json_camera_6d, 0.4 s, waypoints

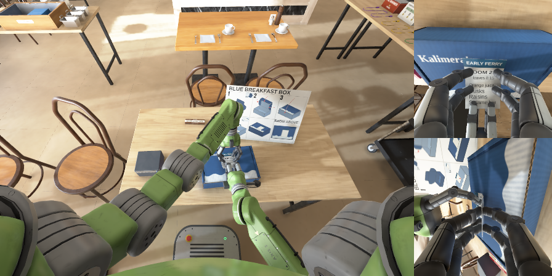R 109 134 752, -6 -37 93, 5 93 37, 0, tips 19 -6 145, 18 5 145, -18 4 145, -18 -7 146. L 103 94 798, 4 80 60, 100 -8 5, 35, tips 19 26 146, 18 -25 146, -18 -25 147, -18 25 147. Base. Head 0 57. Camera 828, 0 -54 -84
{"right": {"position": [0.109, 0.134, 0.752], "rotation": [0.997, -0.068, 0.042, 0.047, 0.926, 0.375], "gripper": 0.000, "thumb": [0.019, -0.006, 0.145], "index": [0.018, 0.005, 0.145], "middle": [-0.018, 0.004, 0.145], "ring": [-0.018, -0.007, 0.146]}, "left": {"position": [0.103, 0.094, 0.798], "rotation": [-0.091, -0.592, 0.800, 0.995, -0.083, 0.052], "gripper": 0.035, "thumb": [0.019, 0.026, 0.146], "index": [0.018, -0.025, 0.146], "middle": [-0.018, -0.025, 0.147], "ring": [-0.018, 0.025, 0.147]}, "base": [0.000, 0.000, 0.000], "head": [0.001, 0.994]}

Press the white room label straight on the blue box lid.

{"right": {"position": [0.109, 0.134, 0.752], "rotation": [0.997, -0.068, 0.042, 0.047, 0.926, 0.375], "gripper": 0.000, "thumb": [0.019, 0.008, 0.138], "index": [0.018, -0.014, 0.135], "middle": [-0.018, -0.014, 0.135], "ring": [-0.018, 0.016, 0.132]}, "left": {"position": [0.103, 0.100, 0.806], "rotation": [-0.091, -0.594, 0.799, 0.995, -0.083, 0.052], "gripper": 0.027, "thumb": [0.018, 0.020, 0.145], "index": [0.018, -0.018, 0.145], "middle": [-0.018, -0.016, 0.145], "ring": [-0.018, 0.016, 0.145]}, "base": [0.000, 0.000, 0.000], "head": [-0.001, 0.992]}
